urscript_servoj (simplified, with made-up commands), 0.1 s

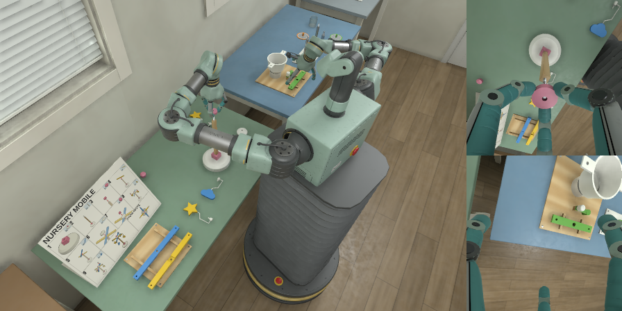R joints 67 74 -64 128 -153 110 -78, 449 -407 281, 38 -18 -91, 0 -98 20, 142, tips 0 -82 147, 71 41 147, -71 41 147. L joints 94 32 -79 105 -129 127 -84, 476 133 352, 0 1 -100, -38 -92 -1, 27, tips 0 22 146, 19 -10 146, -19 -10 146. Torso joints 403. Base. Camera -297 736 1298, 45 -42 -79, -68 -73 0
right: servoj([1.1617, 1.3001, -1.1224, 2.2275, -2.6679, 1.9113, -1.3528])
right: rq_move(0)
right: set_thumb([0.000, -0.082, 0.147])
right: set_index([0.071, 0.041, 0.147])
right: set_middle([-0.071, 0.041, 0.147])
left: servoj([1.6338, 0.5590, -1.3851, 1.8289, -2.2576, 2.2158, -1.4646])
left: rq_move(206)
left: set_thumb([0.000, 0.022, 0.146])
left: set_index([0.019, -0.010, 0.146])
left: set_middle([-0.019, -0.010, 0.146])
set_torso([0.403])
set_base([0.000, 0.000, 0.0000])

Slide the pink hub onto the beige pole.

left: servoj([1.5936, 0.5634, -1.3933, 1.8424, -2.2759, 2.1828, -1.4435])
left: rq_move(232)
left: set_thumb([0.000, 0.010, 0.141])
left: set_index([0.002, -0.001, 0.138])
left: set_middle([-0.003, -0.002, 0.138])
set_base([0.000, 0.000, -0.0005])
